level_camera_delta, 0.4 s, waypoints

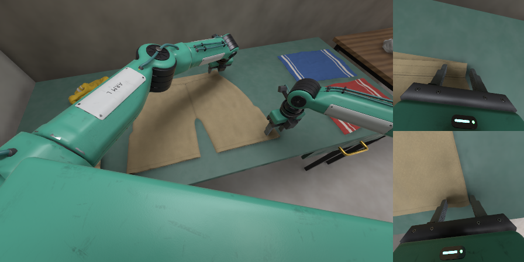R 322 554 348, 0 100 1, 97 0 25, 57. L 102 550 732, -12 88 46, 97 0 25, 57. Base. Head 10 58. Camera 1386, 0 85 53, 100 0 0

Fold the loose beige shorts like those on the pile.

R501517501500500500500 L499516501 E501500
